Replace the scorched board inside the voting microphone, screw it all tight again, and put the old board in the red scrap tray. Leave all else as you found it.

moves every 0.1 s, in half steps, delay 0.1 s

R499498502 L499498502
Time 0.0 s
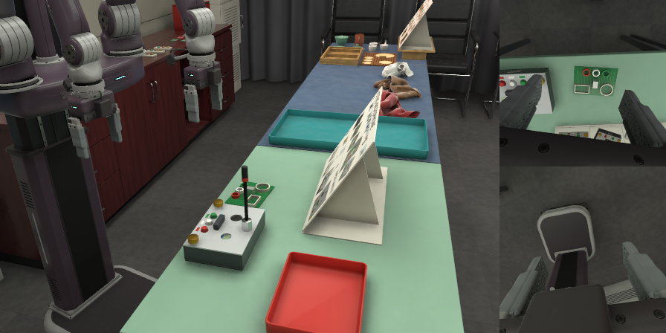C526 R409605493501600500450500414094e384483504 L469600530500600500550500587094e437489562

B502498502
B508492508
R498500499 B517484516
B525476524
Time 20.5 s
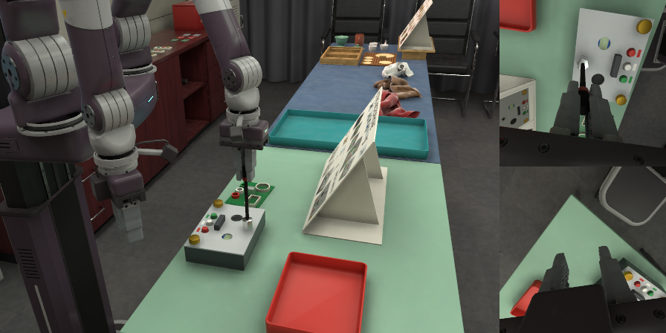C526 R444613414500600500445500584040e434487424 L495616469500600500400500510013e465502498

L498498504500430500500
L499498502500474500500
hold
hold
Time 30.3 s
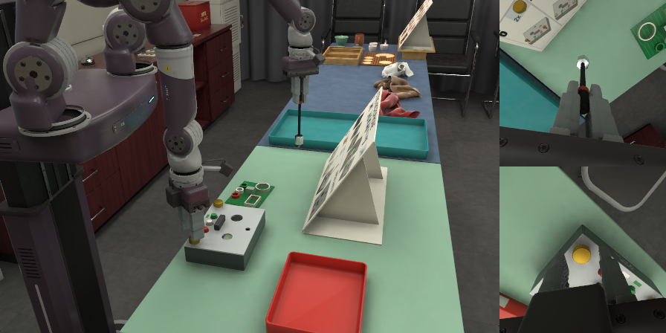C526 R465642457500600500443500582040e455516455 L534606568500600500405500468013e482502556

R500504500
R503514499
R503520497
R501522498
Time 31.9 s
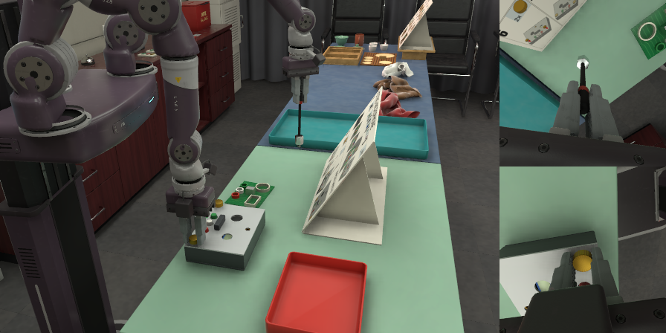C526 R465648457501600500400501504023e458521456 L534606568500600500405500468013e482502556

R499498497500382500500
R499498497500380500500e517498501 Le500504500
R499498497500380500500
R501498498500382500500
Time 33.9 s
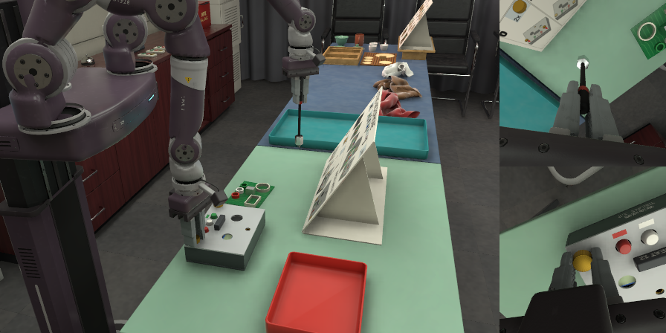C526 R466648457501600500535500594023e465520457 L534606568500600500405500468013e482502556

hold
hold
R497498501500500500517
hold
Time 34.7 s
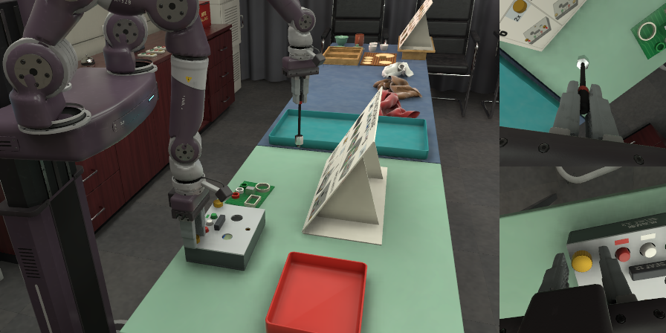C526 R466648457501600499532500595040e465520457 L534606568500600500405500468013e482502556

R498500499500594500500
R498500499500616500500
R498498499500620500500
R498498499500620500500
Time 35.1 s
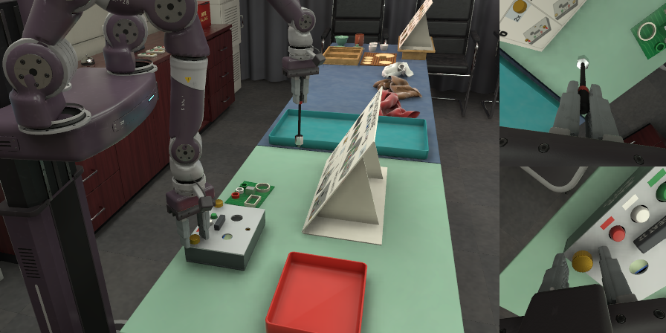C526 R466648457500600500590500544040e464520456 L534606568500600500405500468013e482502556

R498498499500618500500
R498500499498620499500
R498500499498620499500
R498498499500618500500
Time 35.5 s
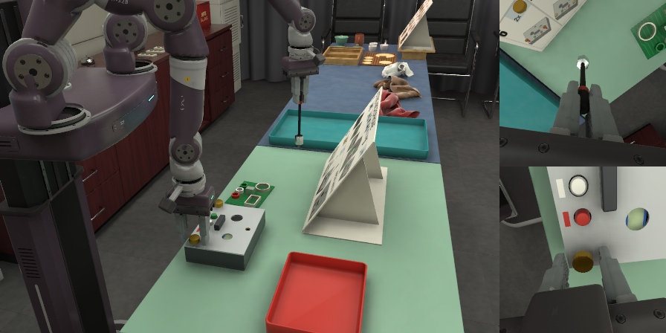C526 R466648457500600499590499457040e464520457 L534606568500600500405500468013e482502556

R498498499501618498500
R496498498500620500500
R496498498500618500500
R499500497500618500500
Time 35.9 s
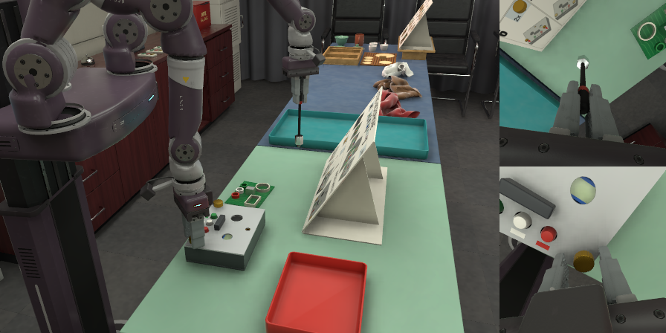C526 R466647457500600500524500403040e463520456 L534606568500600500405500468013e482502556

R498500499500620500500
R498498499500620500500
R498498499498618499500
R499500497498620499500e496500498
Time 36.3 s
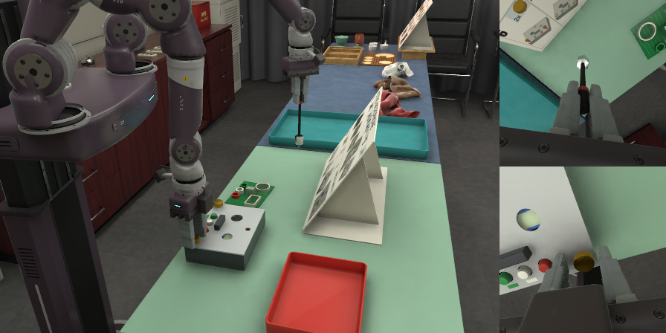C526 R466648457500600499439500421040e462520456 L534606568500600500405500468013e482502556

R498500499501618498500e493502497 Le504496500
R498498499501618498500
R498498499500620500500
R496500498500620500500
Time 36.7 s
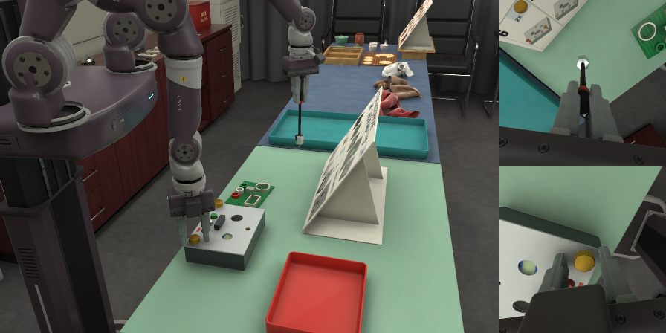C526 R466648457500600500400500499040e459521456 L534606568500600500405500468013e483502556

R498498499501610498460
R498498499501568498500
R498498499500524500500
hold
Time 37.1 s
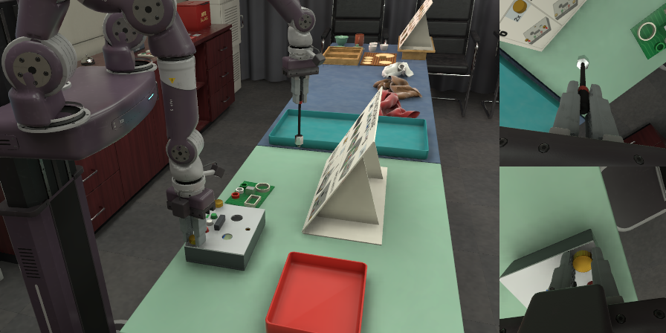C526 R466648457500600500413500550023e456521455 L534606568500600500405500468013e483502556

R498498499500490500500
R498498499500448500500
R498498499500404500500
R498498499500384500500
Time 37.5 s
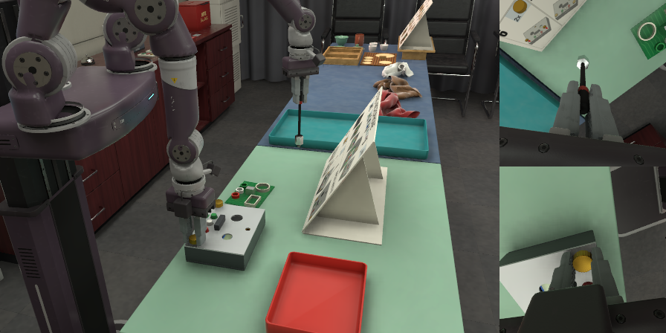C526 R466648457500600500401500515023e457521456 L534606568500600500405500468013e482502556

R498496499500382500500
R498498499500382500500
R499498497500382500500
R499498497500382500500
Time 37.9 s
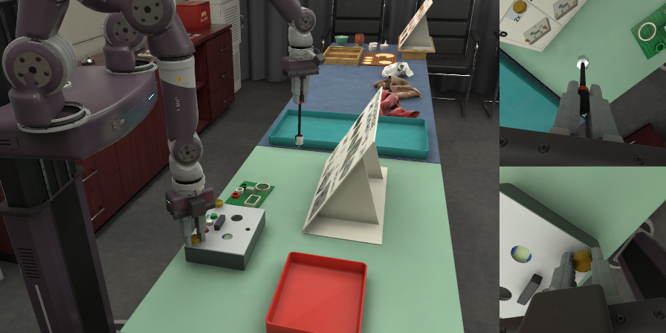C526 R465648457501600500427500432023e455521455 L534606568500600500405500468013e482502556

R500496500500382500500
R500498500502382501500
R500498500502382501500e506500500
R500498500500384500500e500500500
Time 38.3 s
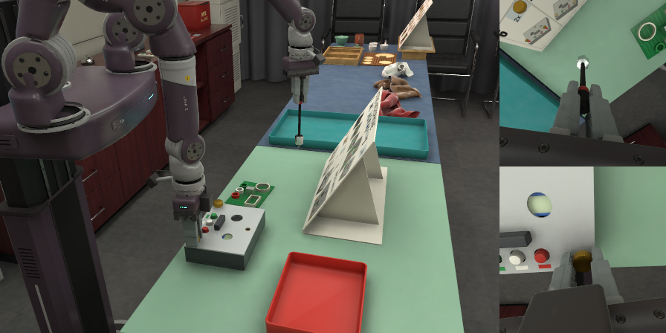C526 R465648457500600500507500400023e456521455 L534606567500600500405500468013e482502556

R500498500500384500500
R500498500500382500500e502500501
R500498500502382501500
R500498500502382501500e503500499
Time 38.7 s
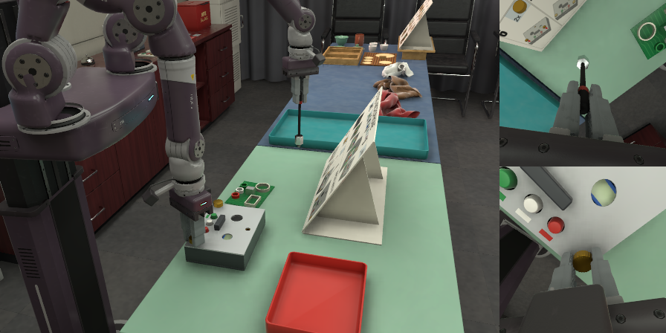C526 R465648457500600500582500443023e456521455 L534606568500600500405500468013e482502556

R500498500502382501500e500500500
R499498502502382501500e502500501
R499498502502382501500e503500499
R499498502502382501500e503500499
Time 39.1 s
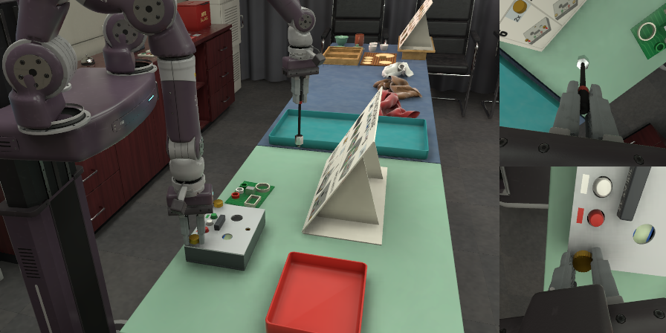C526 R465648457500600500596500528023e456521456 L534606567500600500405500468013e482502556

R497498501502382501500e505498498
R497498501502382501500e504498500
R497498501502390501500e504500502
R497498501500432500500e502500501
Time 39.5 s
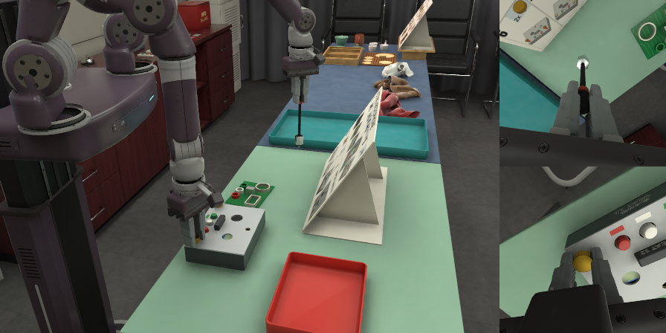C526 R465648457500600500539500592023e456521455 L534606568500600500405500468013e482502556

R497498501500476500500e578494511
Re579494509
Re579494509
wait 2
R498498499500500500517
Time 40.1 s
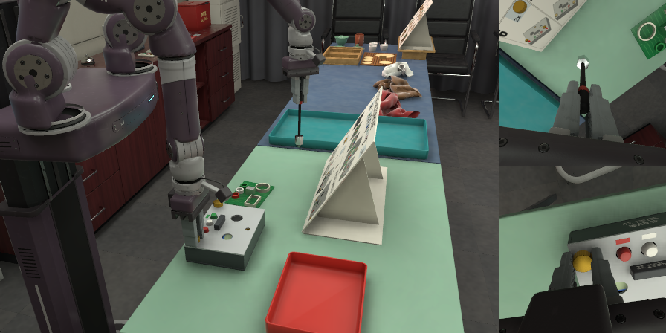C526 R465648457500600500530500595023e456521455 L534606568500600500405500468013e482502556

hold
hold
hold
R498498499500510500500
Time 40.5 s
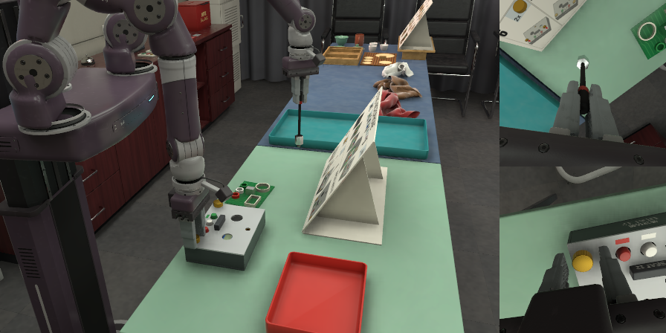C526 R465647457500600500530500596040e456521455 L534606568500600500405500468013e482502556

R498498499500550500500
R496498498500594500500
R496498498500616500500
R498500499500620500500
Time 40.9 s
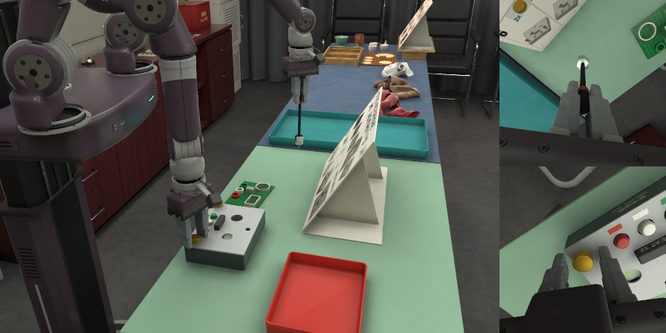C526 R465647457500600500578500563040e456521455 L534606568500600500405500468013e482502556

R498500499498618499500
R496498498498618499500
R496498498500618500500
R496500498500618500500
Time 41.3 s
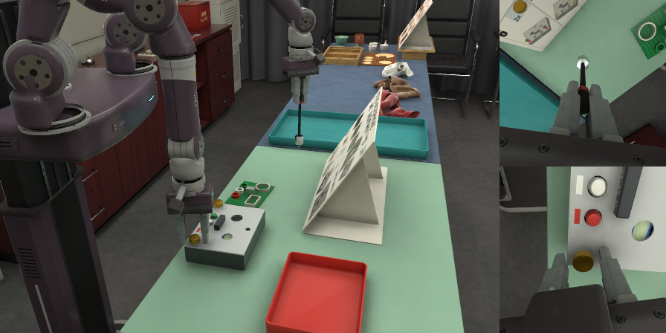C526 R465647457500600500598500478040e456521455 L534606568500600500405500468013e482502556

R496500498500618500500
R497498501500618500500
R497498501500618500500
R498500499499616502500
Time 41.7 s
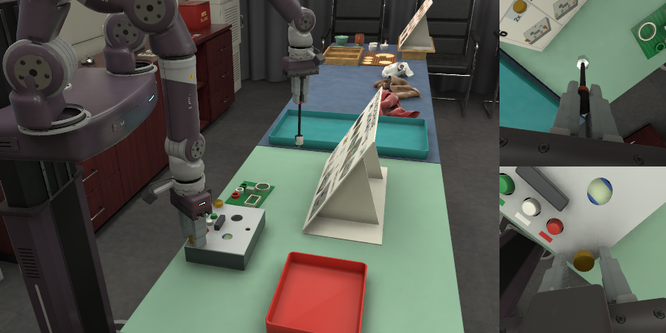C526 R465647457500600500544500410040e456521455 L534606568500600500405500468013e482502556

R496500498499618502500
R496500498498618499500
R496498498498616499500
R496498500500616500500
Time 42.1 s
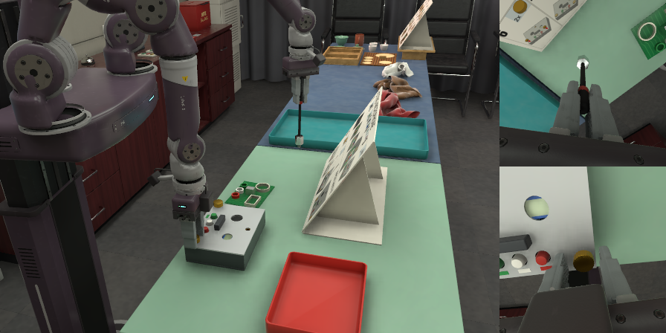C526 R465647457499600500457500410040e457521456 L534606568500600500405500468013e482502556

R498498499500618500500e525498502 Le499502502
R498500499500618500500e525500502 Le500504500
R498500499500618500500
R498500499498618499500
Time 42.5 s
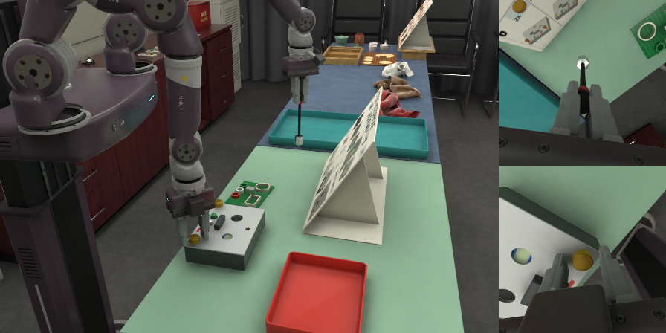C526 R465647457499600500403500476040e461520456 L534606568500600500405500468013e482502556

R496498498498618499500e513500501 Le500502500
R496498498500610500460
R498498499500570500500
hold
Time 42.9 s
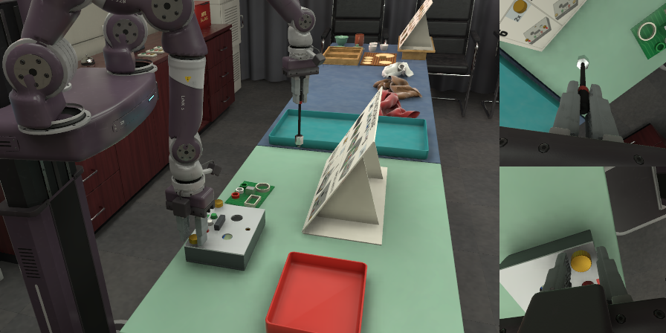C526 R465647457499600501412499548023e464520456 L534606568500600500405500468013e482502556

hold
R496498498500492500500
R498498499500450500500
R498498499500406500500
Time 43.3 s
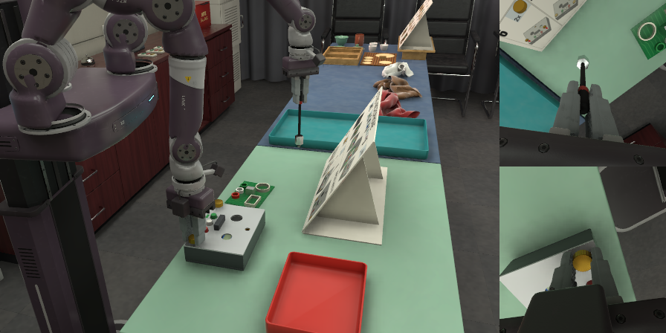C526 R465647457499600500407499536022e463520456 L534606568500600500405500468013e482502556

R498498499503384499500
R498498499504380500500
R498500499502380501500
R498500499500380500500
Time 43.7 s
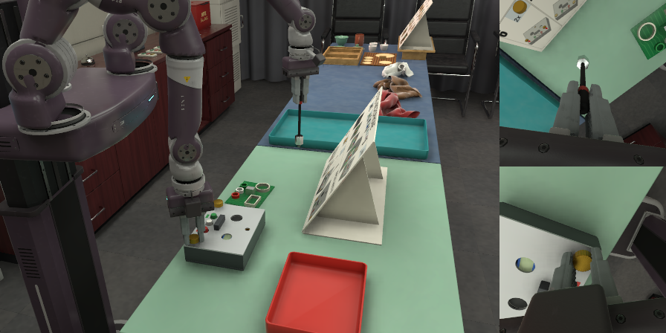C526 R465647457499600501413500451022e460520456 L534606568500600500405500468013e482502556

R498500499501380498500
R498500499503380499500
R499500497503380499500
R499500497503380499500
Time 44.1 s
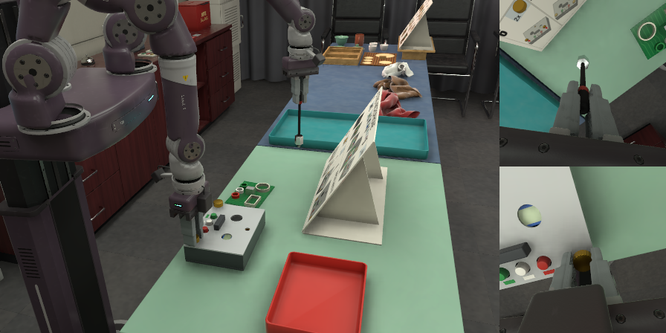C526 R465647457499600500484500401022e457521456 L534606568500600500405500468013e482503556

R501500498503382499500
R501500498502382501500
R501500498502382501500
R501500498503382499500
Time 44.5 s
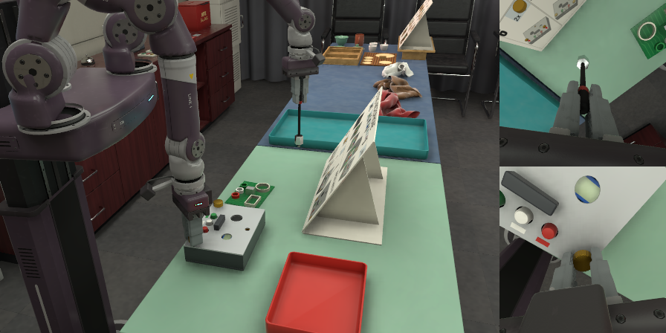C526 R465647457499600499567500426022e456521456 L534606568500600500405500468013e482502556

R501500498503382499500
R501500498502382501500
R501500498502382501500
R501500498502382501500
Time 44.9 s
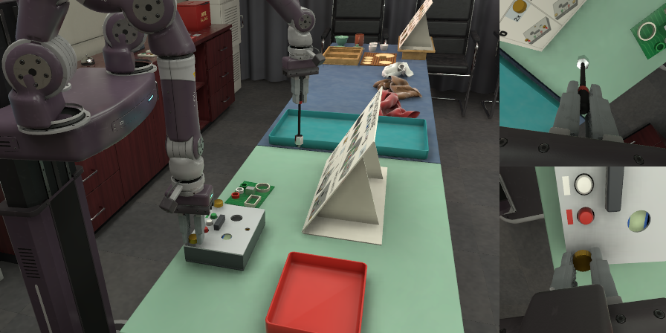C526 R465647457500600500600500506022e456521455 L534606568500600500405500468013e482503556

R501500498500382500500
R501500498500380500500
R501500498500382500500
R501500498500390500500
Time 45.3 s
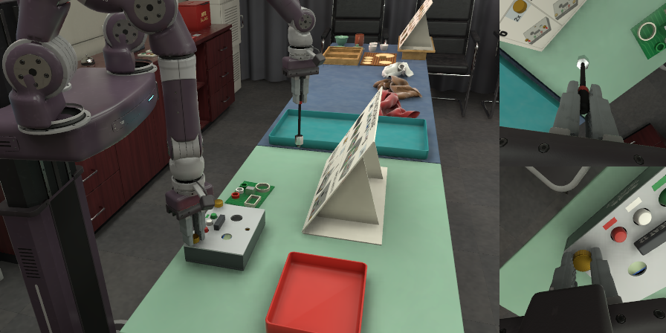C526 R465647457499600500558500582022e457520455 L534606568500600500405500468013e482502556

R501500498501430498500
R501500498501476498500
hold
hold
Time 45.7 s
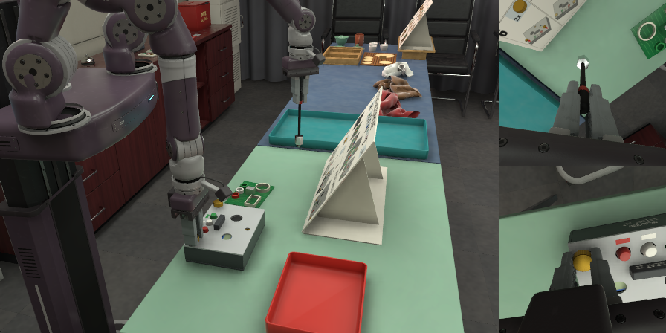C526 R465647457499600500529500596022e456520455 L534606568500600500405500468013e482502556

R501500498500502500519
hold
R501500498501502498500
hold
R496498498500528500500
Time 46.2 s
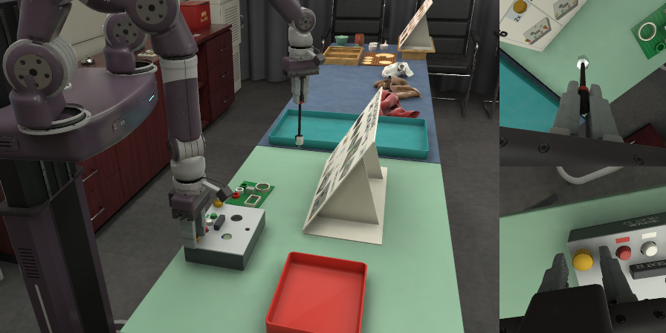C526 R465647457499600500529500596041e456521455 L534606568500600500405500468013e482502556

R496498498500576500500
R498498499498608499500
R498498499498618499500
R496500498500618500500
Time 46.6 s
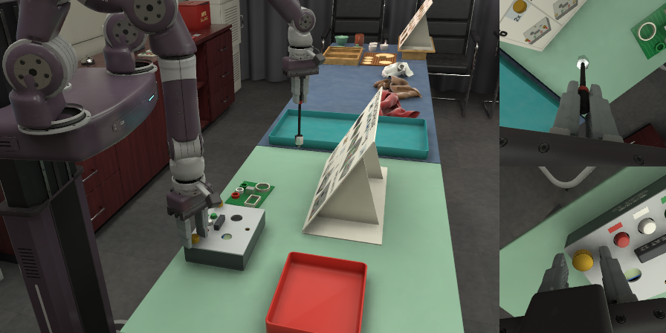C526 R465647457500600500578500563041e456520456 L534606568500600500405500468013e482502556

R496500498500618500500
R498498499500618500500
R497498501498618499500
R496500500498618499500
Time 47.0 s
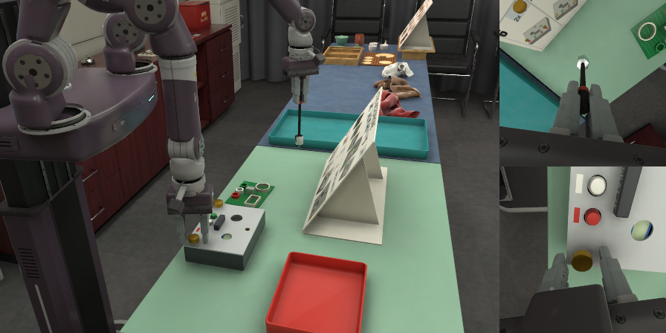C526 R465647457500600500598500478041e456520456 L534606568500600500405500468013e482502556

R496500498500618500500
R496498498500618500500
R496498498500618500500
R498500499500616500500
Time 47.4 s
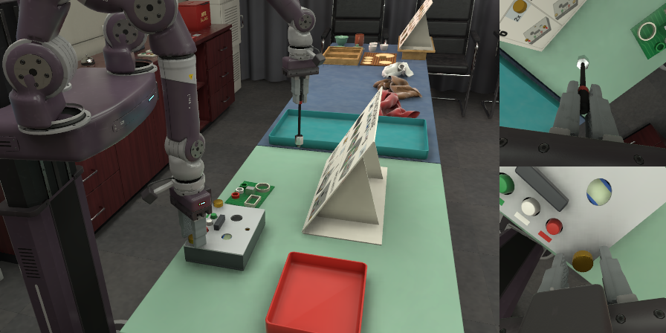C526 R465647457500600500544500410041e456520455 L534606568500600500405500468013e482502556

R498500499500616500500
R497498501500618500500
R496498500500618500500
R496500498498618499500
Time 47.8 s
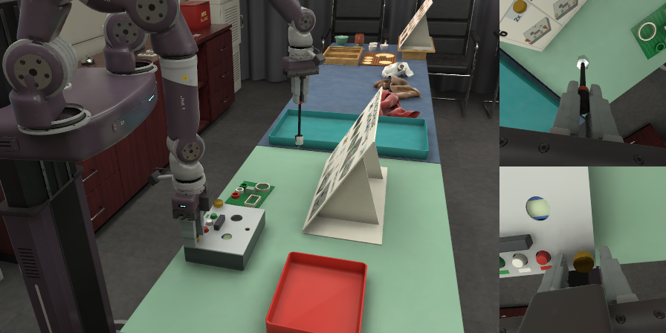C526 R465647457500600500457500410041e458520456 L534606568500600500405500468013e482502556

R498500499497618501500e517500501 Le498502499
R498500499500616500500e519500501 Le500504500
R498498499500618500500
R498498499500618500500
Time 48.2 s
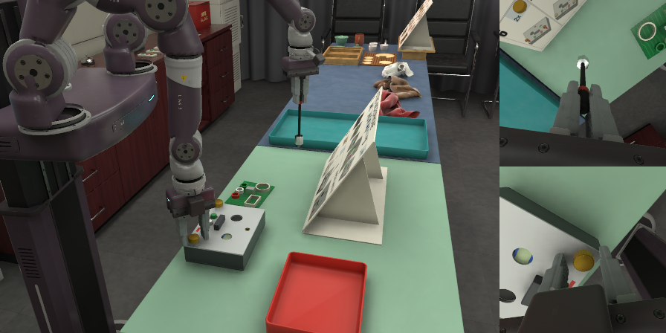C526 R465647457500600500403500476041e462520456 L534606568500600500405500468013e482503556

R498500499498620499500
R498500499498594499500
R496498498500544500500
R498498499500510500500
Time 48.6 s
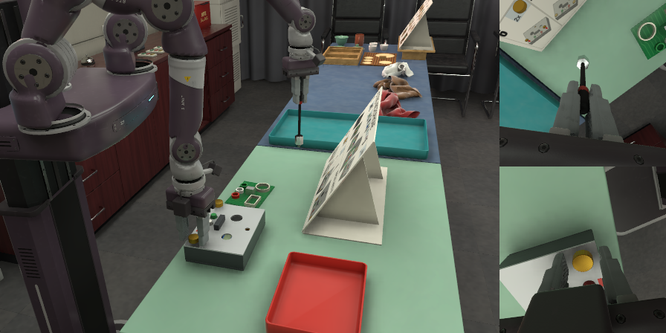C526 R465647457499600500413499549041e463520456 L534606568500600500405500468013e482503556

hold
hold
hold
R499498497500500500460
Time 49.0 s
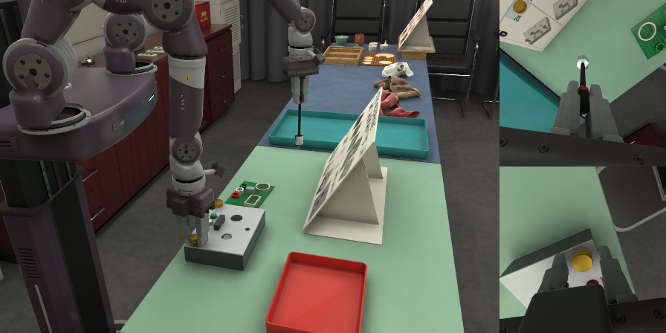C526 R465647457499600500413499549041e463520457 L534606568500600500405500468013e482503556

hold
hold
hold
R498498499501474498500
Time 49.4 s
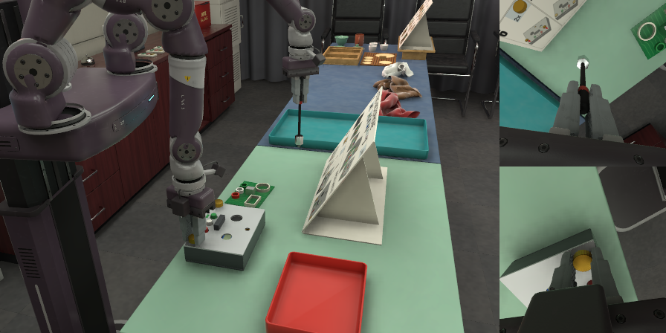C526 R465647457499600500413499550022e463520456 L534606568500600500405500468013e482503556

R498498499503426499500
R498498499503392499500
R499500497501382498500e490502498
R499500497503380499500
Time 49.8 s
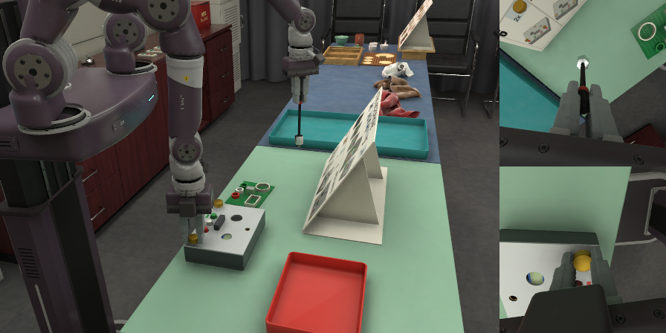C526 R465647457500600500402500483022e461520456 L534606568500600500405500468013e482503556

R499500497502380501500 Le504496500
R499500497501382498500
R499500497501382498500
R499500497503380499500
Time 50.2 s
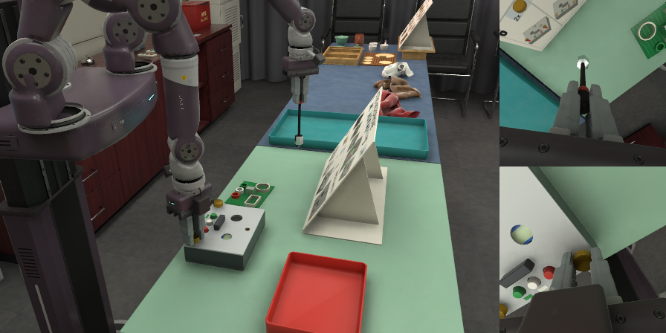C526 R465647457499600500452500412022e457520455 L534606568500600500405500468013e482502556

R501500498503380499500
R501500498503382499500
R501500498503382499500
R501500498503382499500
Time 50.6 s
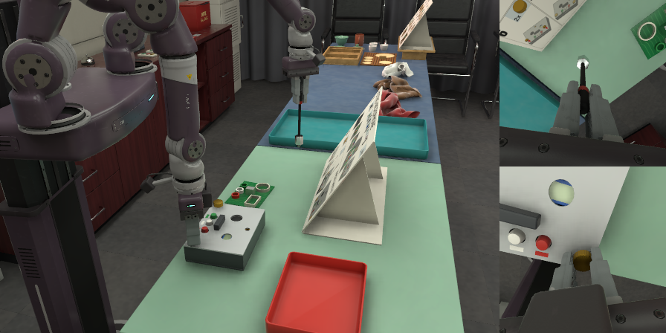C526 R465647457499600500539500408022e457520456 L534606568500600500405500468013e482502556

R501500498503382499500
R501500498503382499500
R501500498502382501500
R501500498502382501500
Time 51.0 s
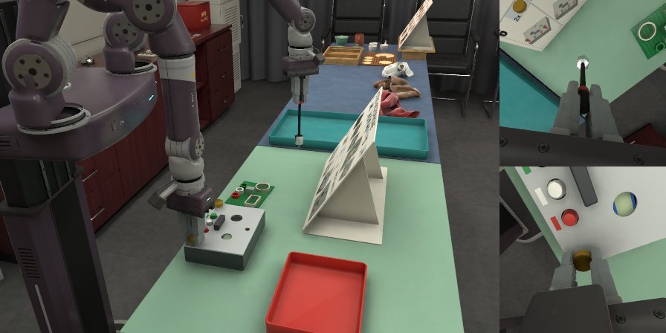C526 R465647457500600500596500473022e456520455 L534606568500600500405500468013e482502556

R501500498502380501500
R501498498502380501500
R501498498500382500500
R501496498501382498500
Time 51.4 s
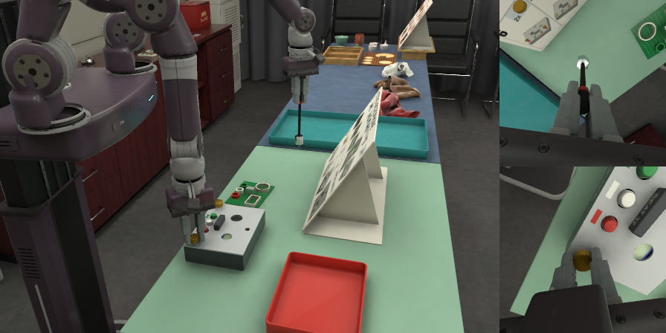C526 R465647457499600500581501558022e457520455 L534606568500600500405500468013e482502556

R501494498501382498500
R501494498501408498500
R501496498500456500500
R501498498500490500500
